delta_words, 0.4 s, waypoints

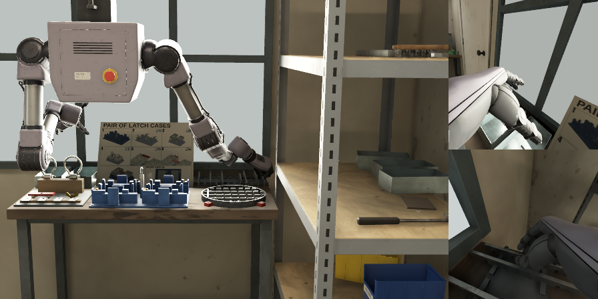R 177 551 2393, 4 84 55, 100 -7 3, 11, tips 15 34 125, 22 60 125, 5 60 125, -11 40 66, -27 38 60. L -626 333 2283, 23 61 76, 87 22 -44, 96, tips 15 12 123, 26 -105 124, 5 -106 125, -16 -106 122, -40 -102 103. Base. Camera 589, 0 18 98, 100 -1 0

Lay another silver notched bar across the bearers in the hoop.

R down 10 tipaway 0 close 1t500500500i500500500m500500500r500500500 L right 0 tipaway 0 B500500500
